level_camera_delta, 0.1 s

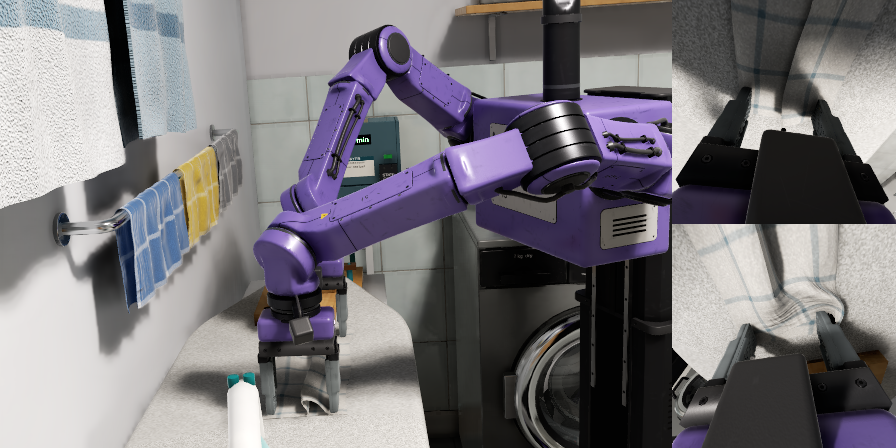R -60 459 1199, -1 100 0, -100 0 6, 71. L -74 459 938, -1 100 0, 100 1 -5, 72. Base. Camera 612, -2 23 97, 100 7 0

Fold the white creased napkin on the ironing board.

R503502499500500500506 L503502499500500500506 B500500500
